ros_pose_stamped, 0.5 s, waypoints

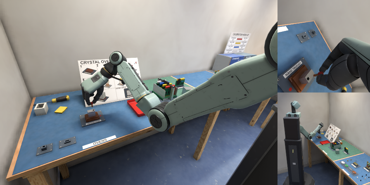R 627 -316 112, 28 -18 -94, 69 72 7, 0, tips 20 41 149, 22 68 151, 8 54 76, -13 51 67. Base. Camera 365 249 483, 2 -89 -46, -100 -6 6
pose: {position: {x: 0.6265, y: -0.3156, z: 0.1124}, orientation: {x: 0.371, y: 0.913, z: -0.031, w: 0.165}}
gripper: {position: 0.0004}
thumb: {thumb_x: 0.0196, thumb_y: 0.0415, thumb_z: 0.1488}
index: {index_x: 0.0216, index_y: 0.0676, index_z: 0.1506}
middle: {middle_x: 0.0078, middle_y: 0.0544, middle_z: 0.0761}
ring: {ring_x: -0.0134, ring_y: 0.0514, ring_z: 0.0670}
base: {forward: 0.0000, left: 0.0000, turn_left: 0.000}

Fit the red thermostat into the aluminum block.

pose: {position: {x: 0.6243, y: -0.3202, z: 0.0982}, orientation: {x: 0.373, y: 0.913, z: -0.036, w: 0.163}}
gripper: {position: 0.0000}
thumb: {thumb_x: 0.0205, thumb_y: 0.0499, thumb_z: 0.1466}
index: {index_x: 0.0227, index_y: 0.0596, index_z: 0.1481}
middle: {middle_x: 0.0078, middle_y: 0.0543, middle_z: 0.0759}
ring: {ring_x: -0.0134, ring_y: 0.0505, ring_z: 0.0676}
